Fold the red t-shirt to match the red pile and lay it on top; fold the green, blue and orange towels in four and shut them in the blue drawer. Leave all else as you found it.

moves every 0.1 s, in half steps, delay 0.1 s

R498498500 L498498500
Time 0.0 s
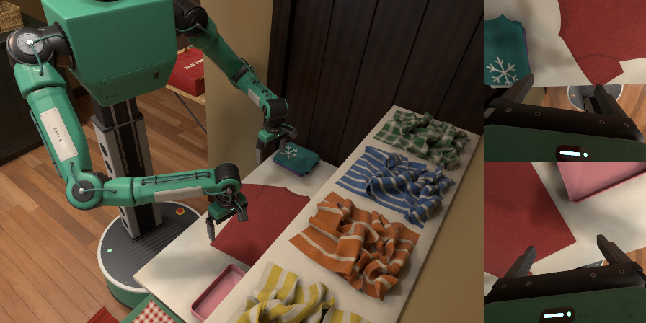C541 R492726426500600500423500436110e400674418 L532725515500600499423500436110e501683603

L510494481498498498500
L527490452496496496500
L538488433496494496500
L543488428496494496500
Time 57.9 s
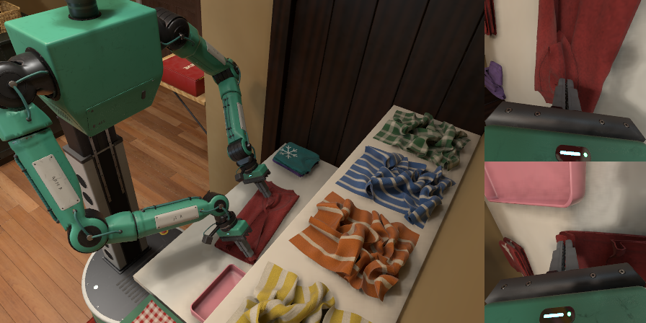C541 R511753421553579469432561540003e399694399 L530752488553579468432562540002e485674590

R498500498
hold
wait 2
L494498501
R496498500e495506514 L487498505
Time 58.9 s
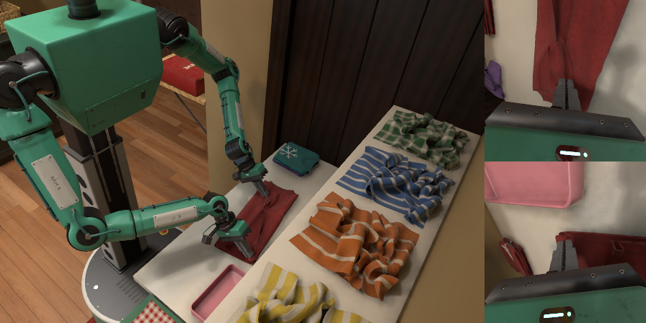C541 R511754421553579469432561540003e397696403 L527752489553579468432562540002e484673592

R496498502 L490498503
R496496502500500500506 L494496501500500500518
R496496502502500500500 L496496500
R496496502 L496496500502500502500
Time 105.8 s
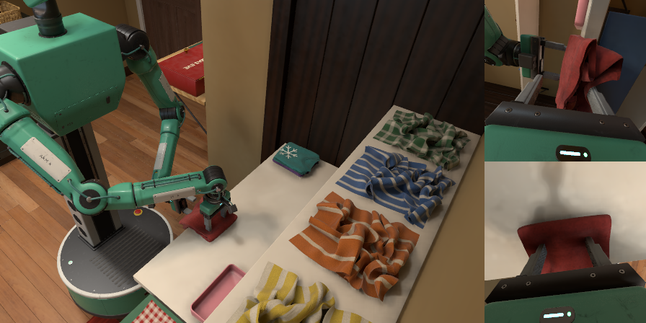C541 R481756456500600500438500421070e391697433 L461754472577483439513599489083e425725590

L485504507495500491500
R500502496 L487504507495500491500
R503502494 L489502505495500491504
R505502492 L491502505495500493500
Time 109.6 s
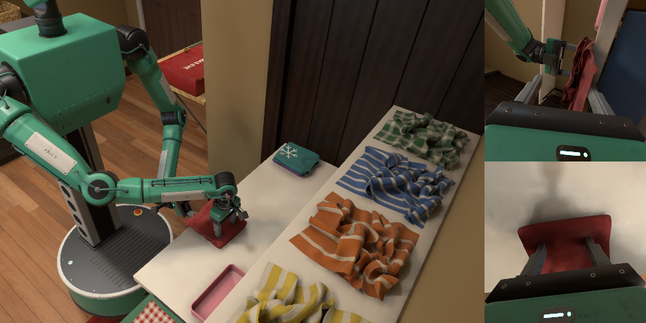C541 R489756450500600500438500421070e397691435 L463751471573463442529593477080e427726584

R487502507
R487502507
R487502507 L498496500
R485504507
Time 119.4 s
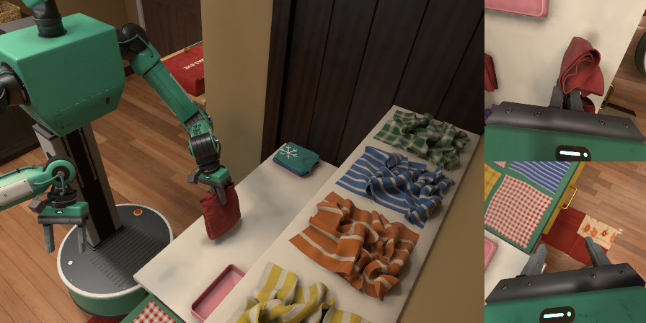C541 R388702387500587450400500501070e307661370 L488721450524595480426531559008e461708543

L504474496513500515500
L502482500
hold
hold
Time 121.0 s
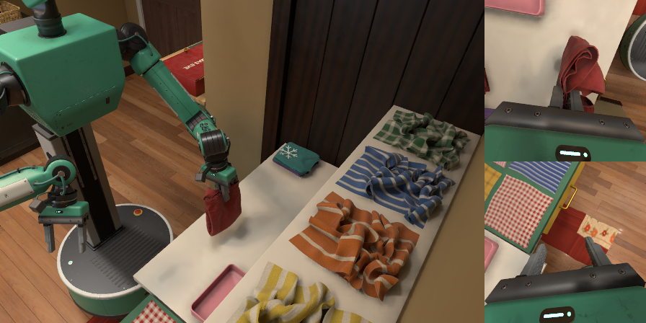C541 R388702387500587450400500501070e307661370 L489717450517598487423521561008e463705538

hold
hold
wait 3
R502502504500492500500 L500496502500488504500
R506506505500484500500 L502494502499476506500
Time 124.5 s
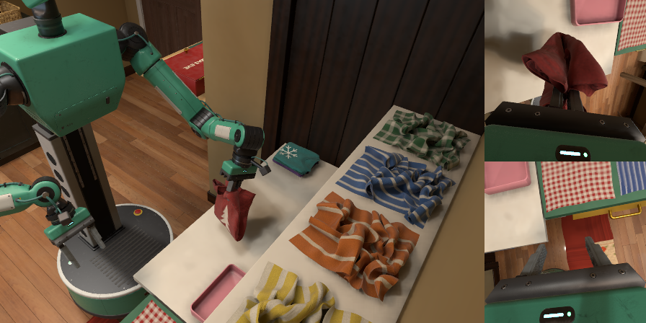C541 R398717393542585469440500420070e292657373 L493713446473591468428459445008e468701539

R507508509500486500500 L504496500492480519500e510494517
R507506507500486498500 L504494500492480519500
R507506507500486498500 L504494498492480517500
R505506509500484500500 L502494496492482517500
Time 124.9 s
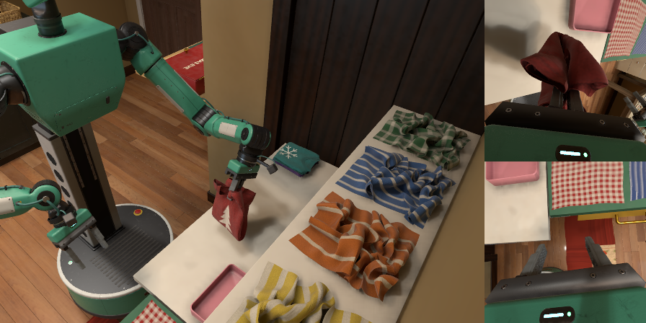C541 R400719394546585473449500414070e291656373 L495712445466584458443446437008e468702541

R505506511498482500500 L502496496486488519500
R507506511498482498500 L504498496480496518500
R509506511500482498500 L504500496478500516500
R509506511500480498500 L505498494478500516500
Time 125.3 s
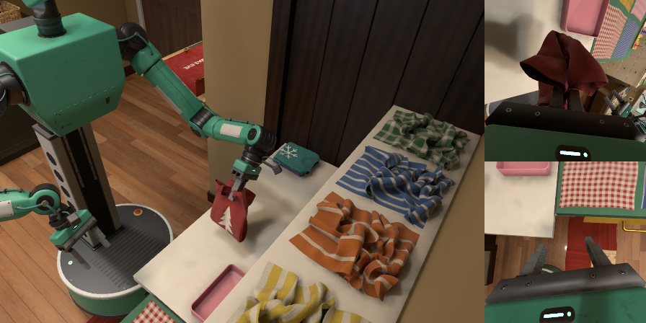C541 R402721396549585480461500408070e290656373 L496712444458573447455432442008e465705542

R507506511498480498500 L503498494478500516500
R507504511498482498500 L502496496478500516500
R507504513500482498500 L504496496478498516500
R509506513500480498500 L504496496478498516500
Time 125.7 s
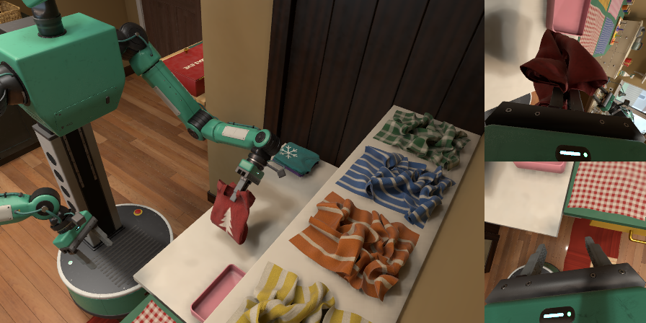C541 R404722398553584487475500403070e290656373 L497712442450558436464419454008e462707541

R507506511500480498500 L504498496478500516500
R507506511500480498500e504494496 L504498496478500518500
R507506511498480498500e507492495 L504496496478500518500
R507506513498482498500 L506496497478500516500
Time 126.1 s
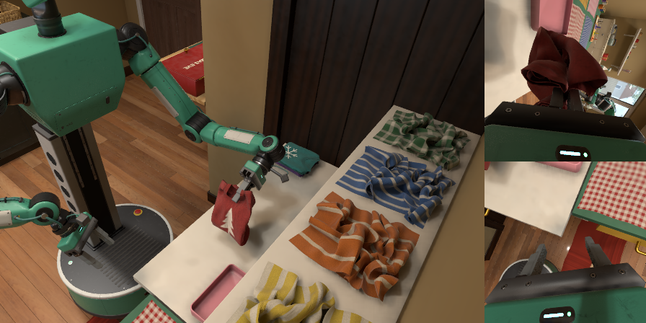C541 R406724400556583495491500400070e290655373 L498712441443540428476408468008e459709539

R507504513500482498500 L506496497478500516500
R507504513500482498500 L504496498479500514500
R503502508500488498500 L502496500487500509500
hold
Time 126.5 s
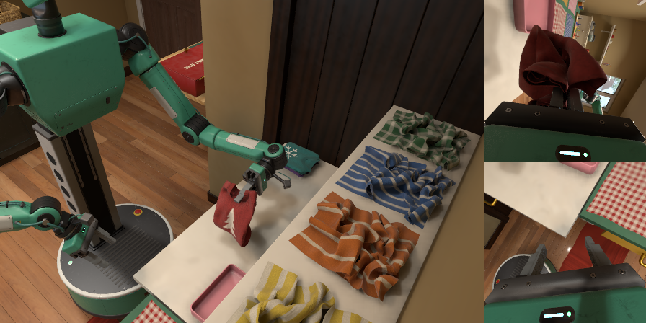C541 R407725402557582502503500400070e291654373 L499711440440525424485403481008e458709537

R500498502
hold
hold
hold
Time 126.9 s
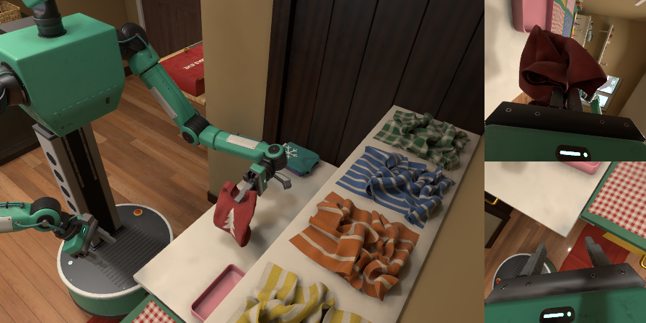C541 R407725402557582502503500400070e291654373 L499711440440525424485403481008e458709537

hold
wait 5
B501500500
B505501500
B513502500
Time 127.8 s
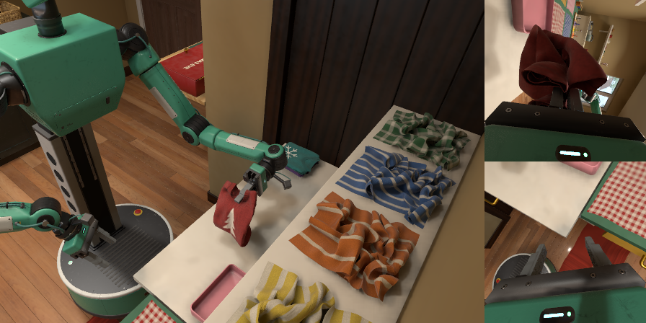C541 R407725402557582502503500400070e292654372 L499711440440525424485403481008e459709536

B521504500
B528505500
B534506500
B540507500
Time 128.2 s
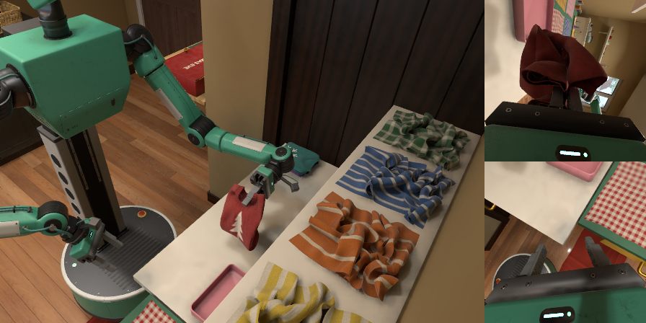C541 R417725396557582502503500400070e303655366 L509711435440525424485403481008e469709531

B545508500
B550509500
B554510500
B557510500
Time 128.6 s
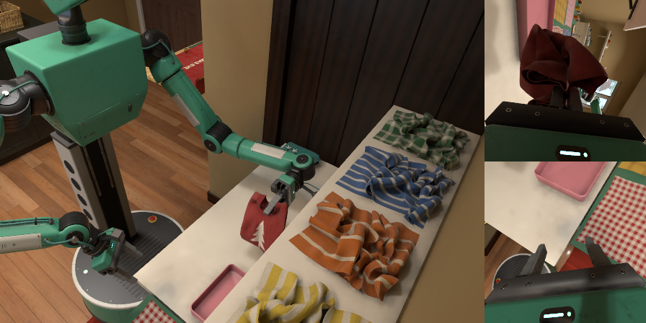C541 R435725387557582502503500400070e322654356 L527711425440525424485403481008e489709520

B558510500
B559510500
B558510500
B557510500
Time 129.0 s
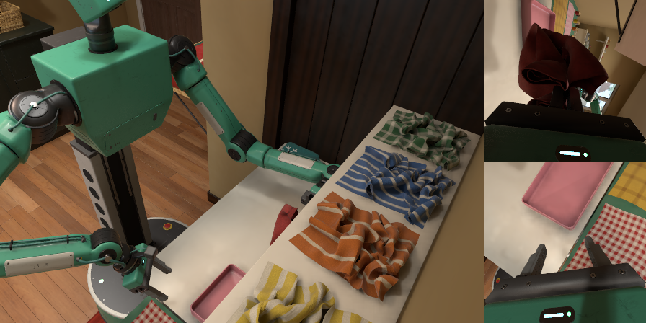C541 R458726374557582502503501400070e345654344 L550711412440525424485403480008e511709508

B556510499
B553509499
B548509500
B542508500
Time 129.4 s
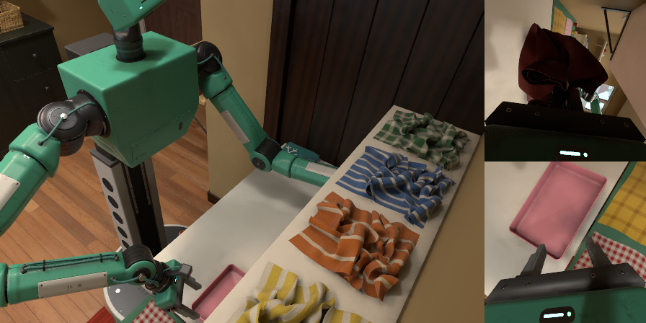C541 R482726361557582502503501400070e365654333 L574712399440525424485403480008e532709497

B537506500
B531505500
B524505500
B517503500
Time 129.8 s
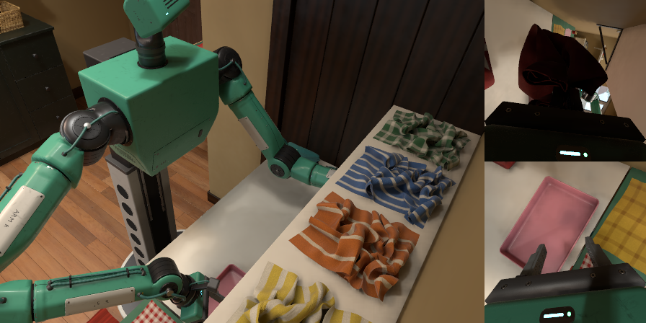C541 R494726354557582502503501400070e378654326 L586711393440525424485403480008e545709490

B509501500
hold
hold
hold
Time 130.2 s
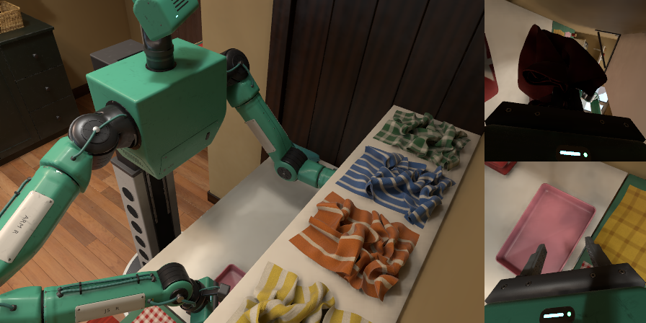C541 R496725354557582502503500400070e380654325 L588711392440525424485403481008e547709489

hold
hold
hold
hold
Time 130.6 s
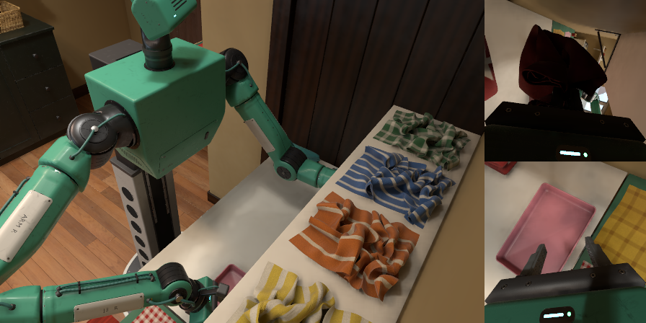C541 R496726353557582502503501400070e380654325 L588711392440525424485403481008e547709489

hold
hold
hold
L503502506
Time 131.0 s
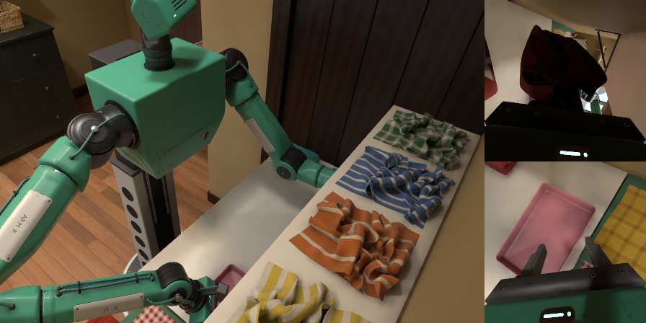C541 R496725353557582502503500400070e380654325 L588711392440525424485403481008e547709489

L509506511
L511508513
L511510513500500498500
L511510513
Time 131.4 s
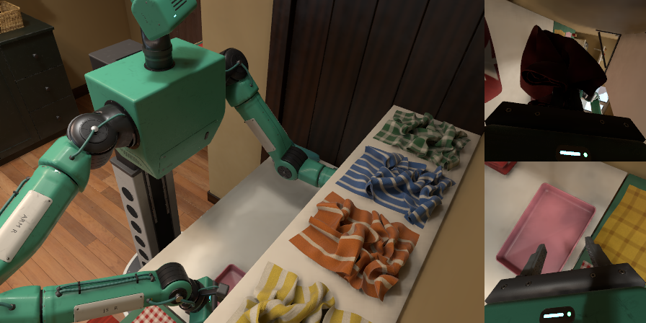C541 R496725353557582502503500400070e380654325 L590713393440525424485403481008e548708490

L511510515502500498500
L511510515
L511510515502500498500
L511510515
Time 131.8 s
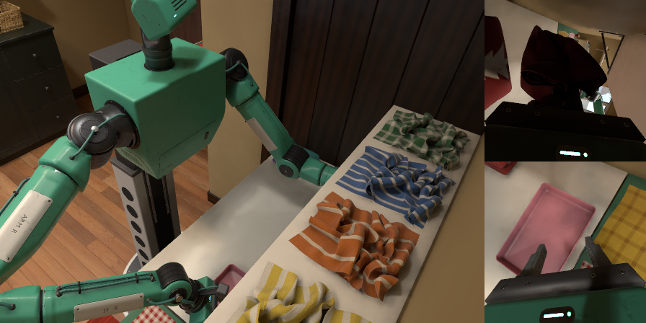C541 R496725353557582502503500400070e380654325 L592716396440527425483404479008e549708491

L511510515502500498500
L510510517
L510510517502500498500
L510512519502500498500
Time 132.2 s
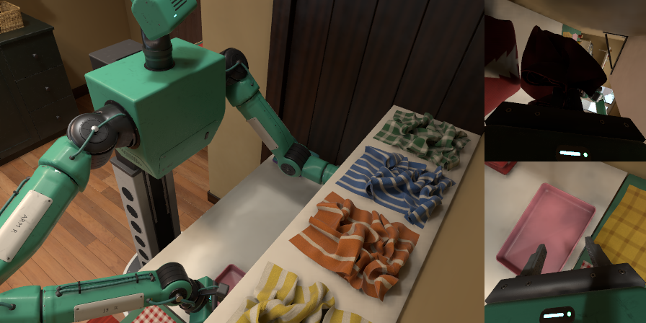C541 R496725353557582502503500400070e380654325 L595719399440529425482404477008e551707493

L510512519502500498500
L512512519504500496500
L512512517504500496500
L512512517504500496500
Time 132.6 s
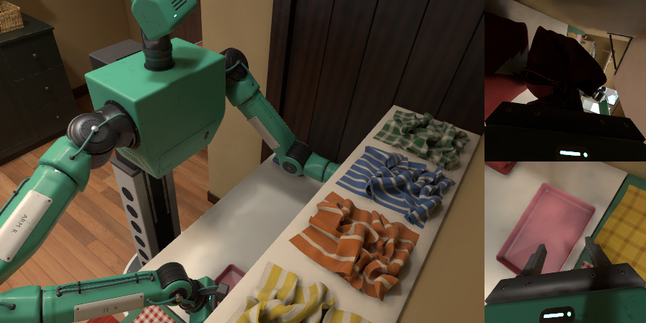C541 R496725353557582502503500400070e380654325 L598722403441533426479406474008e552706495

L512514519504500496500
L512514519
L512514519502500496500
L512514519504500496500
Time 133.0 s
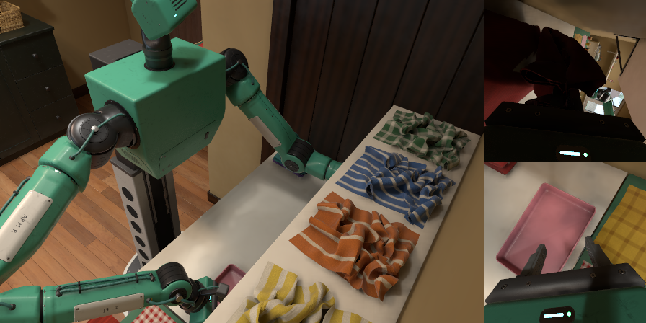C541 R496725353557582502503500400070e380654325 L601725406442536427477407472008e554705496

L514514521506498497500
L514516521506498497500
L514518521504500496500
L512518519504500496500
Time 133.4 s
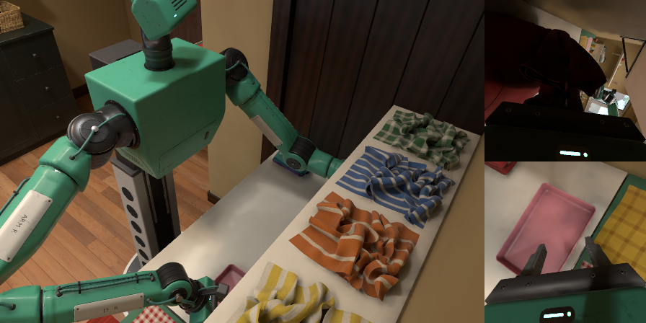C541 R496725354557582502503500400070e380654325 L604729410443541429475409468008e556704498

L512518519504500496500
L510518519505500494500
L508516517505500494500
L507516513504500496500
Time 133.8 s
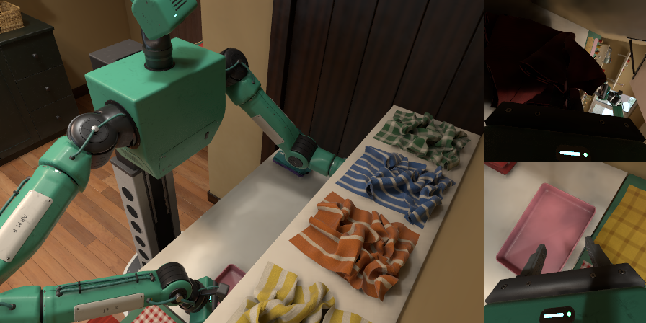C541 R496725353557582502503500400070e380654325 L607734414445545430471411465008e557703500

L505516509504500498500
L503514506504500498500
L501514506504500496500
L501514506
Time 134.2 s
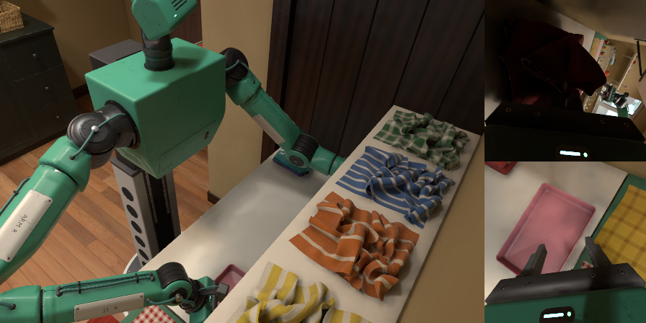C541 R496725353557582502503500400070e380654325 L608738416446548432470413462008e558703500

L502512504502500498500
L500512504502500496500
L500512504502500496500
hold
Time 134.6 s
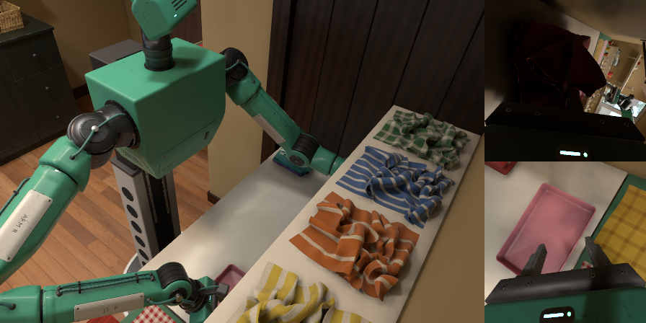C541 R496725354557582502503500400070e380654325 L609741416447551433468414460008e558703500

L500500502
hold
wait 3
L498496500
L496496500
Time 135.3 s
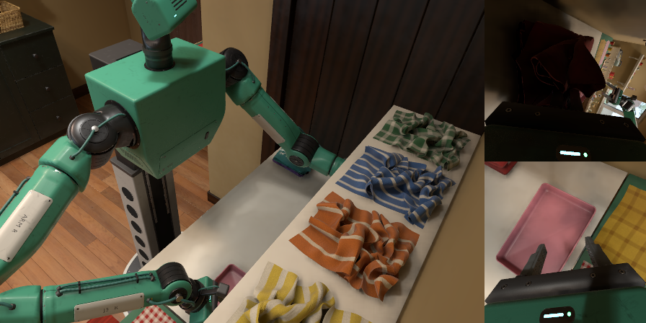C541 R496725354557582502503500400070e380654325 L609741416447551433468414460008e558703500

hold
hold
hold
L500508504
L500514504500500500515
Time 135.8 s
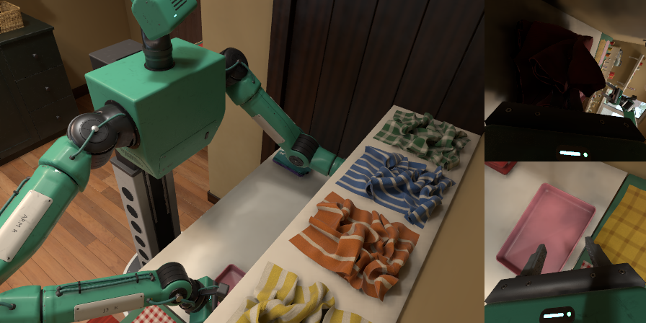C541 R496725354557582502503500400070e380654325 L609742416447551433468414460008e558703500

hold
L500498502
hold
hold
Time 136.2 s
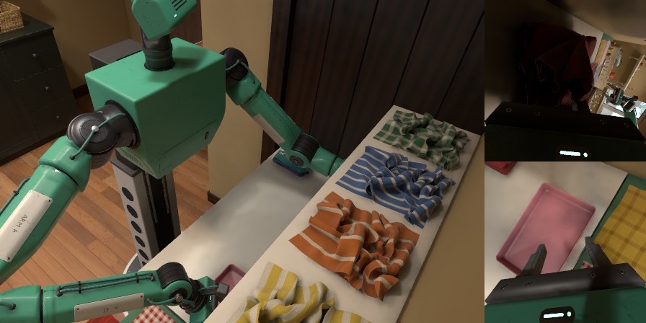C541 R496725354557582502503500400070e380654325 L609743416447551433468414460023e558703500

L503494508
L508490517
L516488524
L519486528
